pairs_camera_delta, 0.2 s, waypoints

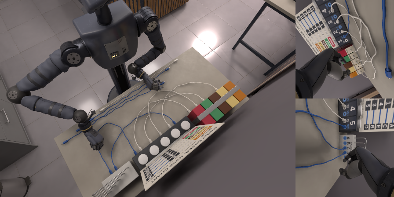R -309 290 919, -25 84 47, 93 34 -11, 13, tips 15 27 124, 15 67 126, 6 44 74, -10 40 66, -21 39 60. L 92 -95 1071, 96 1 30, -9 -94 34, 13, tips 16 -27 124, 15 -66 125, 7 -44 74, -10 -40 66, -21 -39 60. Base. Camera 1937, -2 -38 -92

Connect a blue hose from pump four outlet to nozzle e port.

R: position x=-55 y=+8 z=+5 rotation rx=-2.1 ry=+1.6 rz=+7.5 grip=+1 thumb thumb_x=+0 thumb_y=+0 thumb_z=+0 index index_x=+0 index_y=+0 index_z=+0 middle middle_x=+0 middle_y=+0 middle_z=-1 ring ring_x=+0 ring_y=+0 ring_z=+0 little little_x=+0 little_y=+0 little_z=+0 | L: position x=-29 y=-8 z=+11 rotation rx=-0.7 ry=-5.3 rz=-5.9 grip=+1 thumb thumb_x=+0 thumb_y=+0 thumb_z=+0 index index_x=+0 index_y=+0 index_z=+0 middle middle_x=-1 middle_y=+0 middle_z=-1 ring ring_x=+0 ring_y=+0 ring_z=+0 little little_x=+0 little_y=+0 little_z=+0 | base forward=+0 left=+0 turn_left=+0.0
